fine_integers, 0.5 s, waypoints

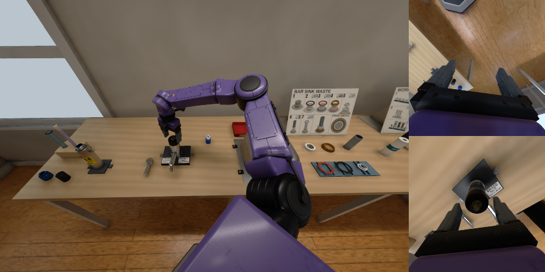R 561 -301 160, 0 0 -100, -97 -25 0, 72. L 475 343 400, 0 0 -100, 0 100 0, 94. Base. Head -46 45. Camera 105 -59 665, 48 -51 -71, -73 -69 0
56098,-30116,16037,-24822,19206,20,7218,47541,34286,40008,-8,31402,-2,9400,0,0,0,-8111,7933

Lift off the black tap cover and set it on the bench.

56101,-30170,13539,-24752,19362,21,7218,47613,34324,39962,-13,31404,2,9400,-12,0,-7,-8109,7932
